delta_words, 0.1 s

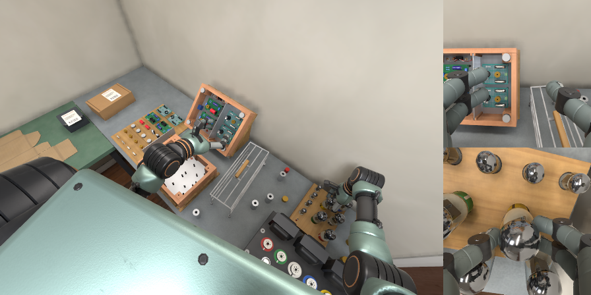R 471 786 247, 0 100 0, 48 0 88, 30, tips 0 -23 145, 12 24 147, -12 24 146. L -16 488 401, 57 38 73, 76 10 -64, 59, tips 0 39 146, 12 -37 147, -12 -37 147. Base. Camera 1681, 0 83 56, 100 0 0

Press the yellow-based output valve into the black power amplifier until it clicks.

R right 0 close 15t500539477i500467485m500466485 L right 0 open 1t500500501i500500500m500500500 B500500500
